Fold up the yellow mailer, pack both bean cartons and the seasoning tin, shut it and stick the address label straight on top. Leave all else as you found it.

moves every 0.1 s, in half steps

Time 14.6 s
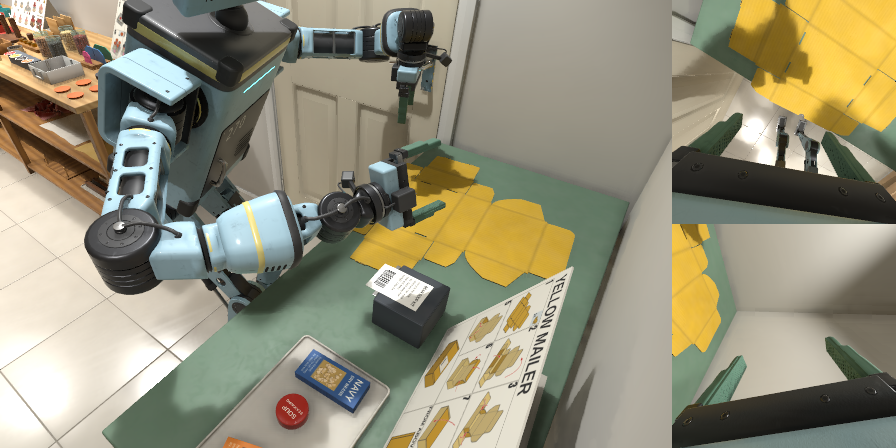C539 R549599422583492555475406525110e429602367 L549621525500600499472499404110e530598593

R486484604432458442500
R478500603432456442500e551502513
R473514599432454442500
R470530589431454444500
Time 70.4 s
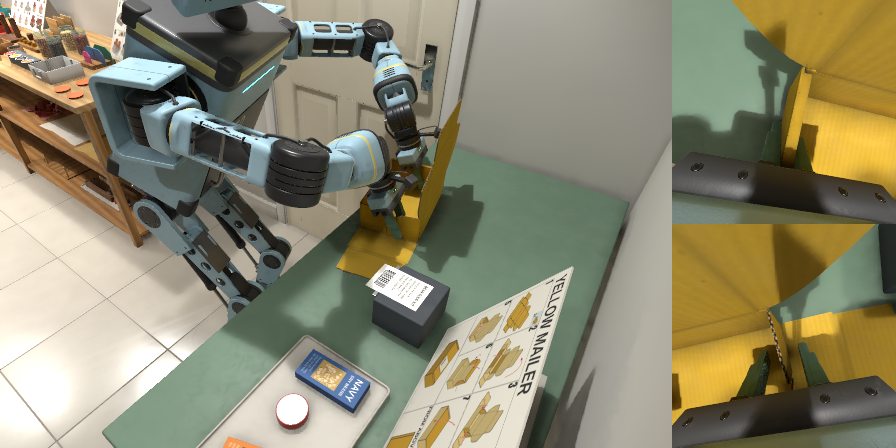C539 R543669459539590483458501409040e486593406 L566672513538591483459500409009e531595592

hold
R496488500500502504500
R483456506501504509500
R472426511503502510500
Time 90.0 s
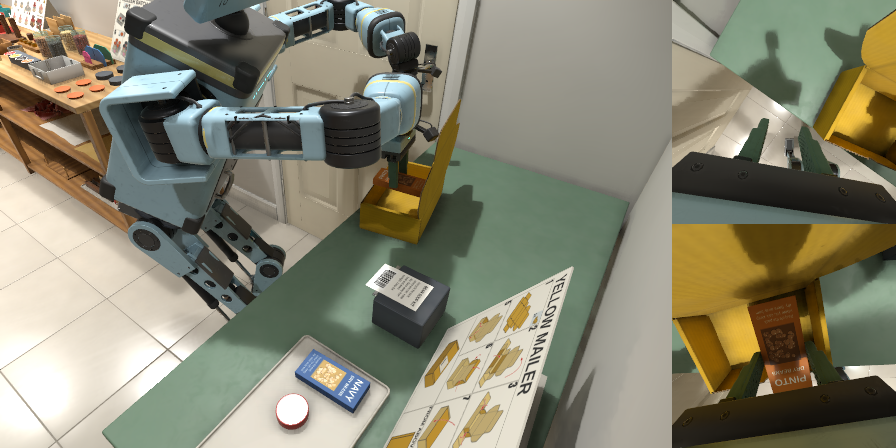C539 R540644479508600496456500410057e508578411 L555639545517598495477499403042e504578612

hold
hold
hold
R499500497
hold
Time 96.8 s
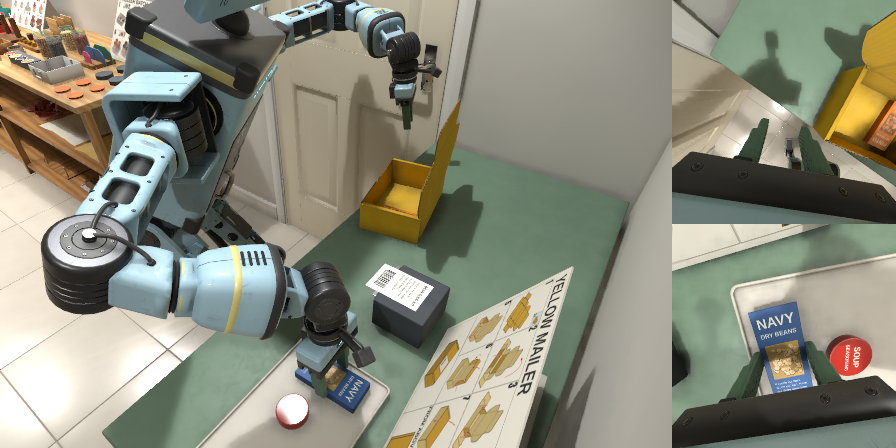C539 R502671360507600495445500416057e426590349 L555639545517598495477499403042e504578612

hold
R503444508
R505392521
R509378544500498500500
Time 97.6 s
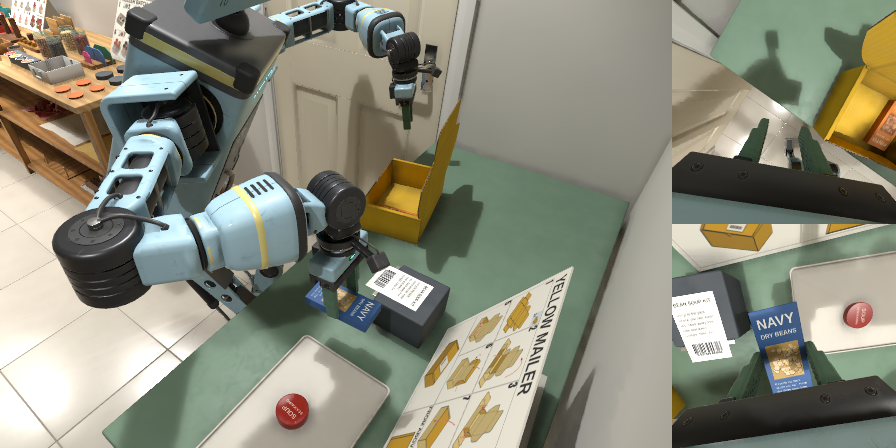C539 R507644385507600494448499415057e433587350 L555639545517598495477499403042e504578612

R527494630503496499500e596480511
R527496632503494499500
R527496630
R527498630500496500500
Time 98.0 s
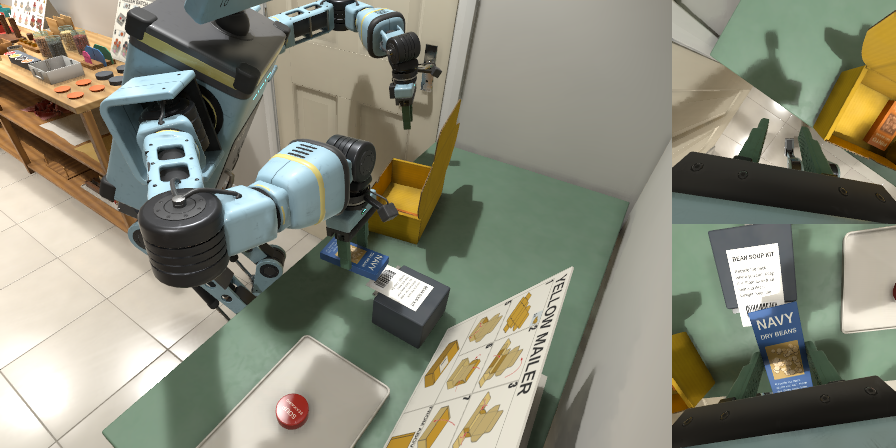C539 R512643413507600495451499413057e457584354 L555639545517598495477500403042e504578612

R533498628500494500500e623484560
R539498628e620484572
R545498624503496499500e613486586
R550502622503496499500e602490592
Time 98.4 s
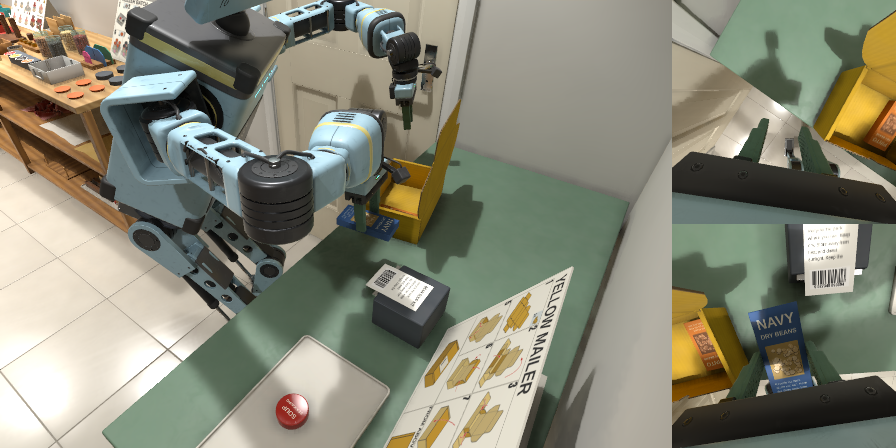C539 R521643440507600495454499411057e483581370 L555640545517598495477500403042e504578612

R557502620501496498500
R559502619501494498500
R558504618
R558502618503496499500
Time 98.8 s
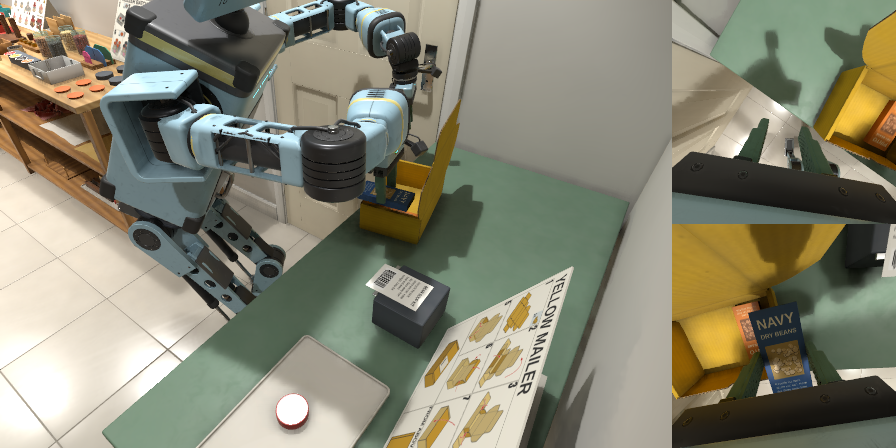C539 R533644467507600496457499410057e501581393 L555640545517598495477500403042e504578612

R554502611503496499500
R535500567
R513498522
hold
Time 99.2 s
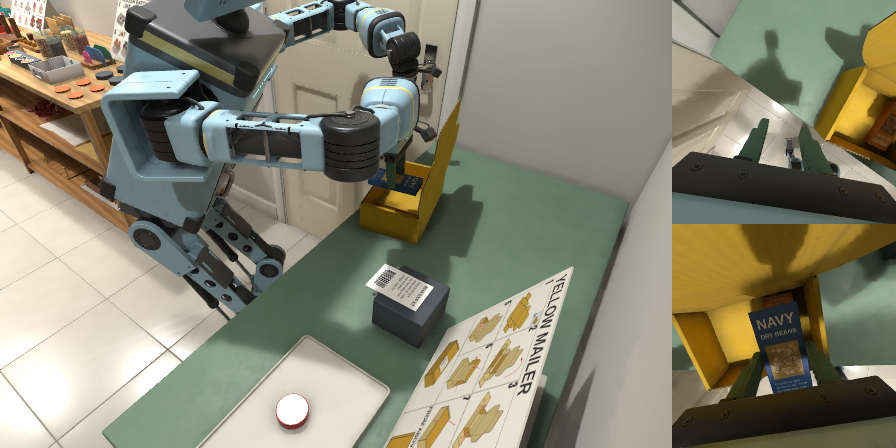C539 R539644479508600497458500409057e508582409 L555639545517598495477499403042e504578612

R500500496500498500500
hold
hold
R511534494e502512501
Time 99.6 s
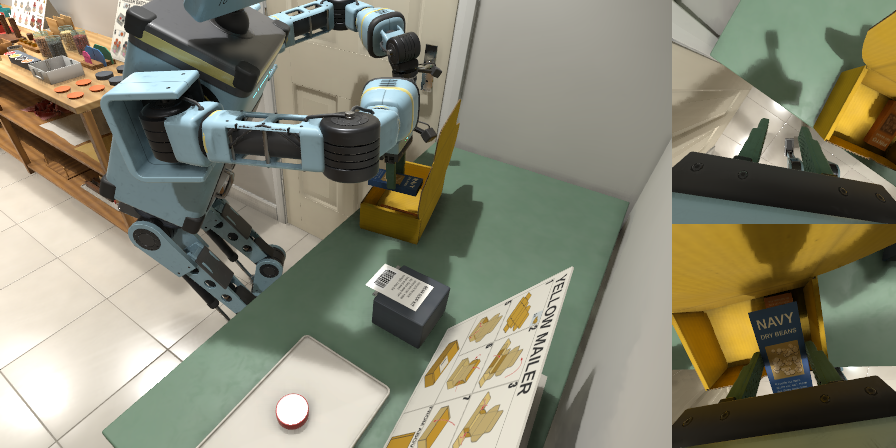C539 R539645479508600497459500409057e508582408 L555639545517598495477499403042e504578612

R521570489e503530503
R516586491
R508580497
R501572498
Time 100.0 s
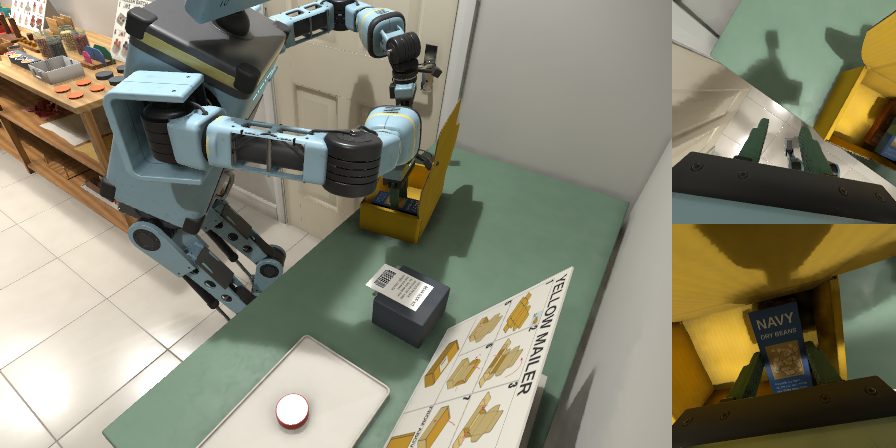C539 R542663477508600496459500409057e508591409 L555639545517598495477499403042e504578612

R500554500500500500517
R500530500
hold
hold
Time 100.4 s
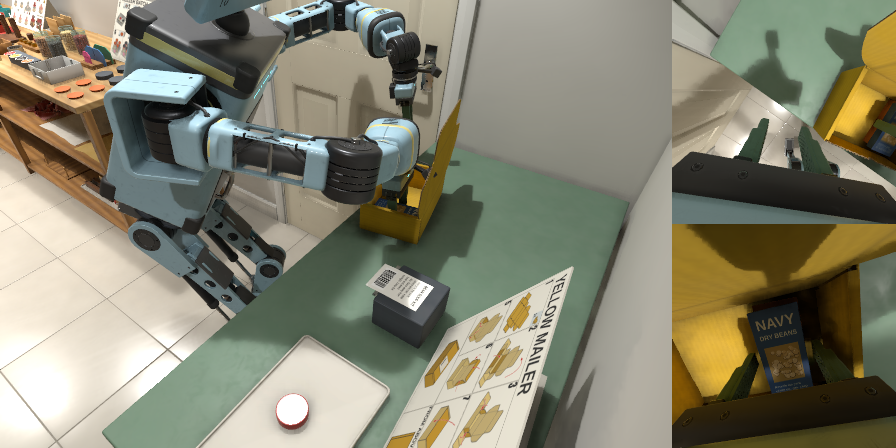C539 R542668477508600496459500409074e508595410 L555639545517598495477499403042e504578612

hold
hold
R497448503
R491398501
R482390480
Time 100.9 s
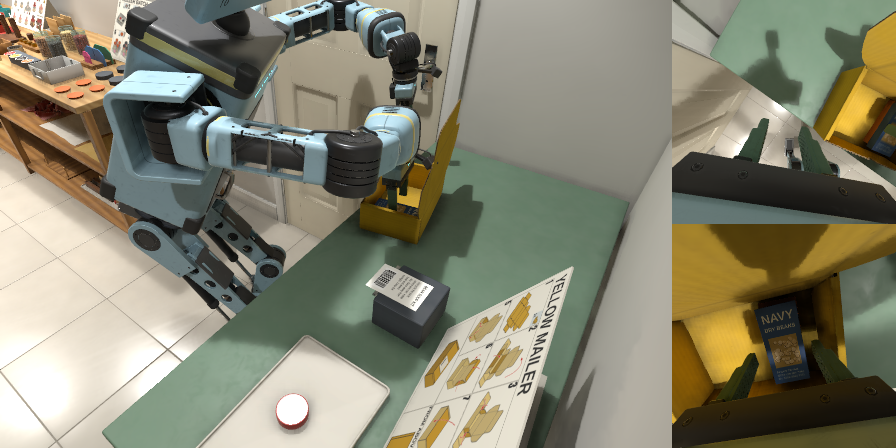C539 R541657477508600497459500409074e508589409 L555639545517598495477499403042e504578612

R468416454
R459448422500502500500
R451476398500504500500e450478400
R447490388500504500500e439482397
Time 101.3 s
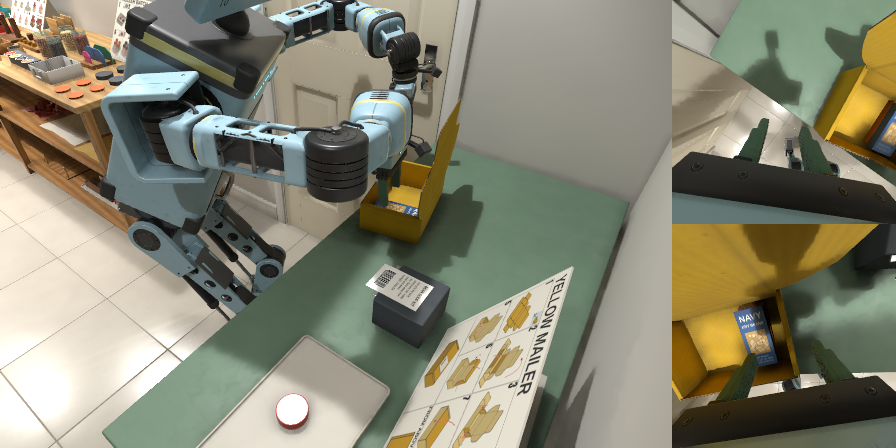C539 R533645462508600497458500409074e501582392 L555640545517598495477499403042e504578612

R445492385499504502500
R447494386499504502500
R449498386499506502500
R450500385
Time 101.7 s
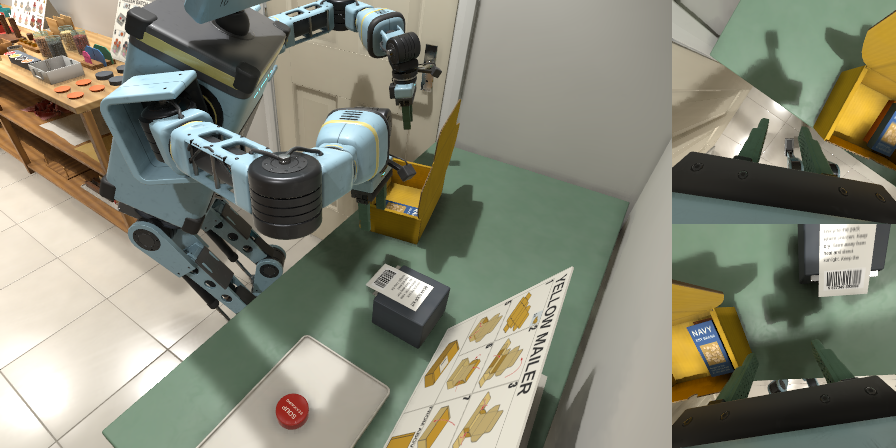C539 R521644438508600497454501411074e483581370 L555639545517598495477499403042e504578612

R450500385497504501500
R451502383497504501500e383506430
R452502385499504502500e380508444
R452500385499504502500
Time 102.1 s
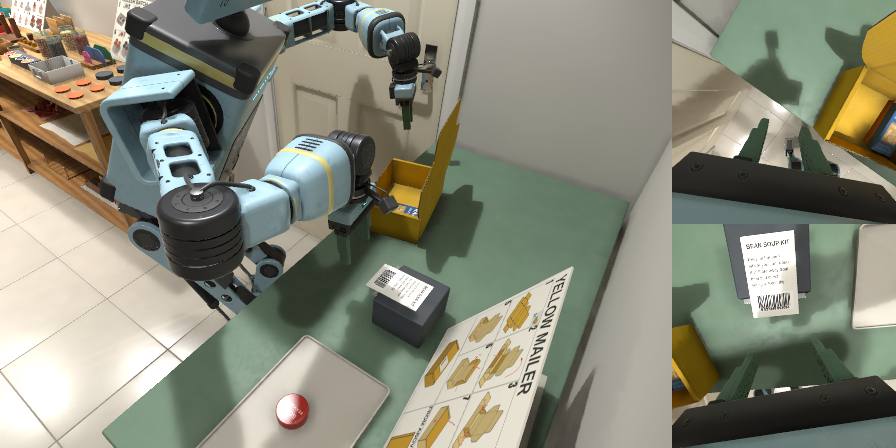C539 R511644412508600496452500412074e458583355 L555639545517598495477499403042e504578612

R452500385499504502500
R450502385499504502500
R450502385498506499500
R450502385
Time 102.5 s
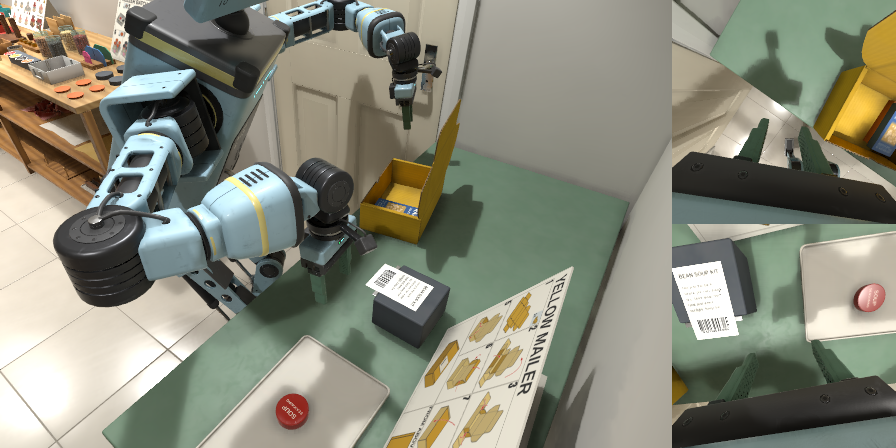C539 R500644387508600496449500414074e430587349 L555639545517598495477499403042e504578612

R451500387499504502500e398518508
R451500387499504502500e410520513
R453506388500504500500e421520515
R454526395499504502500e439514515
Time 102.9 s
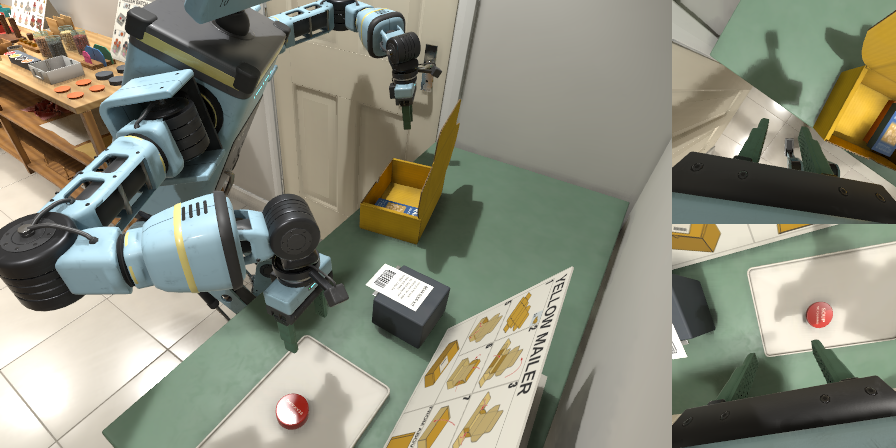C539 R490645363508600496447501415074e410591352 L555639545517598495477499403042e504578612

R459552405497506501500e455508513
R470574428e470502510
R478582451500504500500e490502505
R488552476500502500500
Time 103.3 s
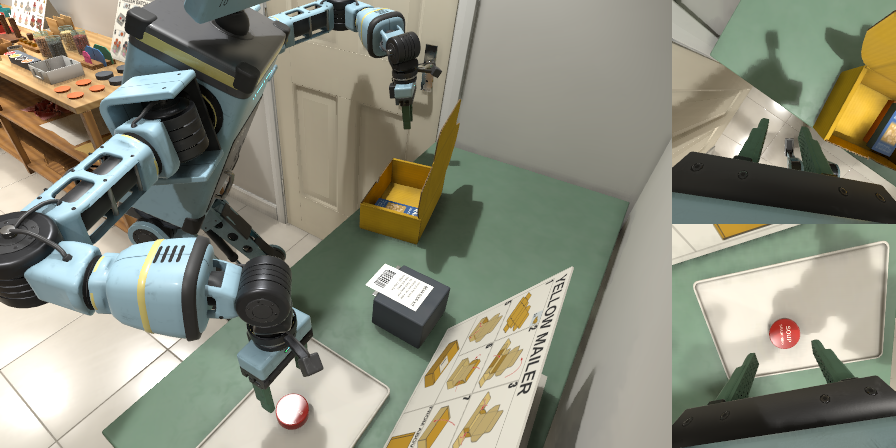C539 R483659346507600496444500417074e403593353 L555639545517598495477499403042e504578612

R497518492
hold
hold
hold
R511524500
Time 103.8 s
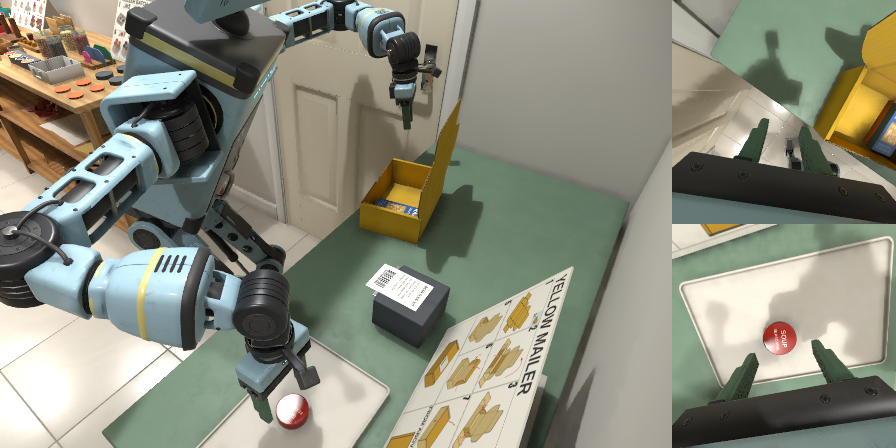C539 R483661345507600495444500417074e403593354 L555639545517598495477499403042e504578612

R519546501
R515548501
R506536500
R500520500
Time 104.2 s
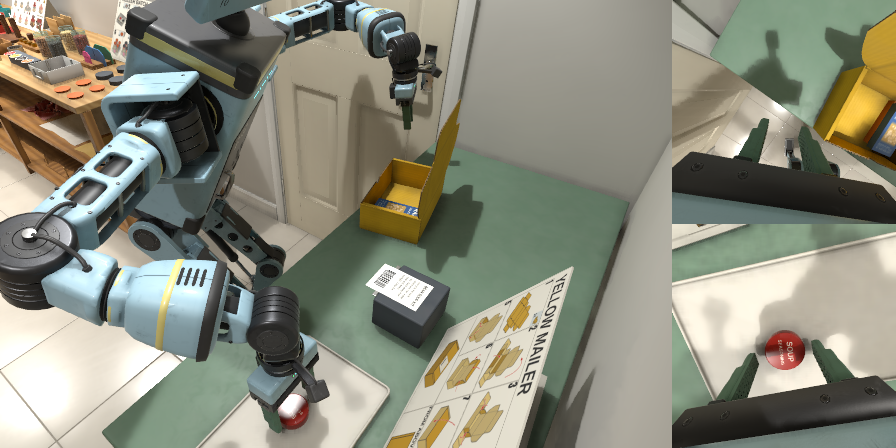C539 R486671346507600495444500417074e408592352 L555639545517598495477499403042e504578612

hold
R500500500
R500500500498498499470
hold
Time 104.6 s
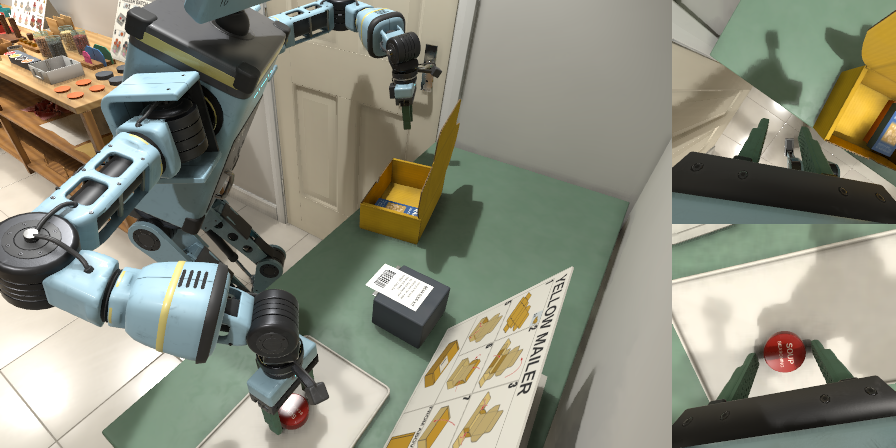C539 R486671346507600495444500417066e408592352 L555639545517598495477499403042e504578612

R500500500500500500500
hold
hold
hold
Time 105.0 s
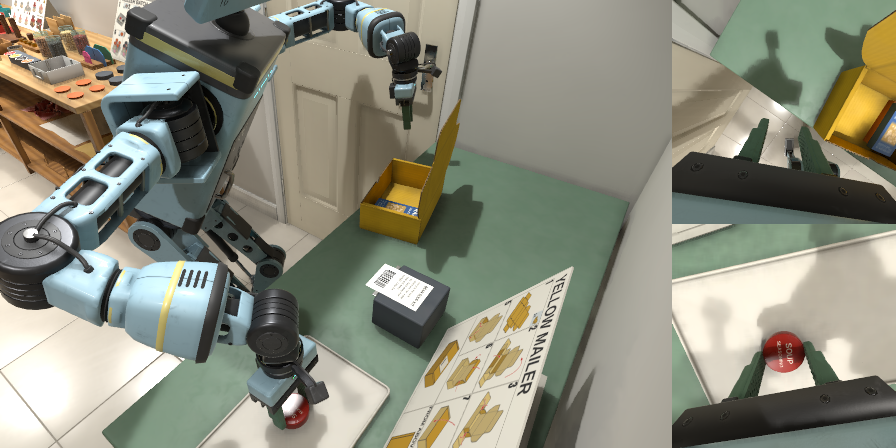C539 R485671346507600495444500417054e408592352 L555639545517598495477499403042e504578612

R503448508
R510396519e483506506
R517382539500498500500e493508502
R526396561
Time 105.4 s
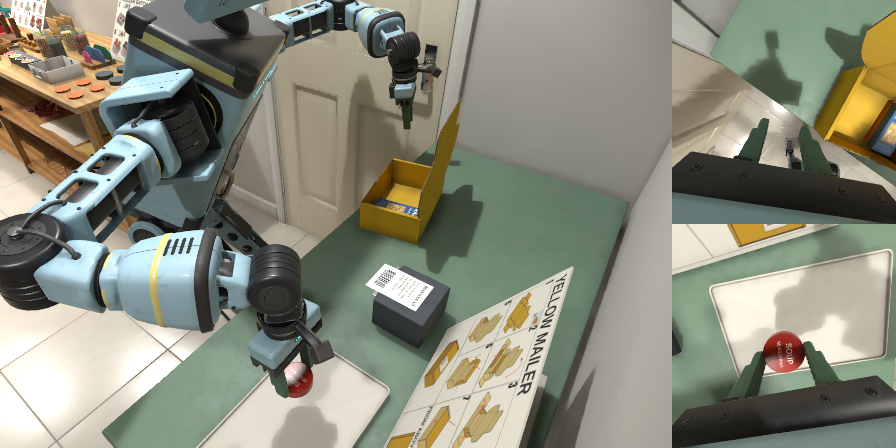C539 R488651352508600494445500416054e406593353 L555639545517598495477499403042e504578612

R536432586501496503500
R547466608
R551488618500496500500
R550496622501496498500
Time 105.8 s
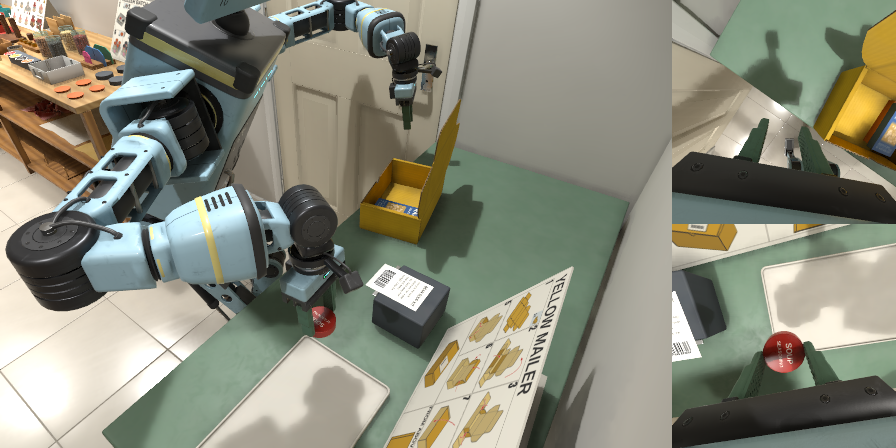C539 R497644375507600494447499415054e419589350 L555639545517598495477499403042e504578612

R548500621501496498500
R548500621500496500500
R551498620502496501500e624476513
R551500620503496499500e627476527
